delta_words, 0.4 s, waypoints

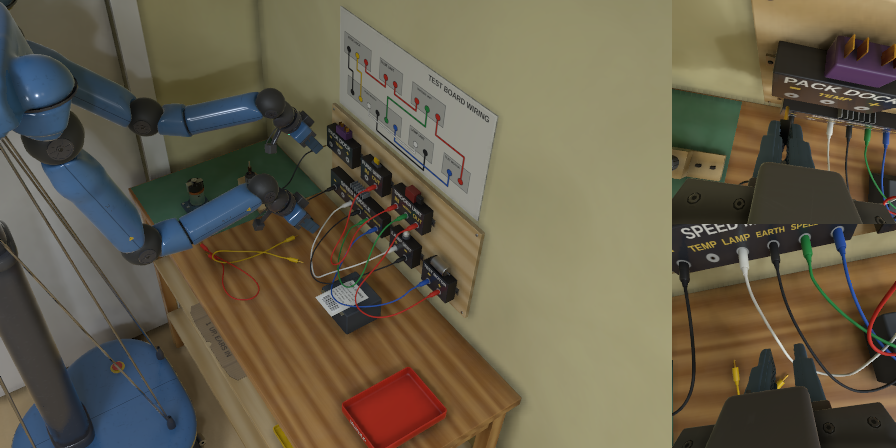R -65 1286 1390, 49 82 31, 54 -1 -84, 22. L -54 1155 1566, 48 82 31, 54 0 -84, 10. Base. Camera 1437, 0 68 73, 100 0 0

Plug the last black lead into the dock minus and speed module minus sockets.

R right 0 tipaway 0 L right 12 away 4 close 10 B500500500
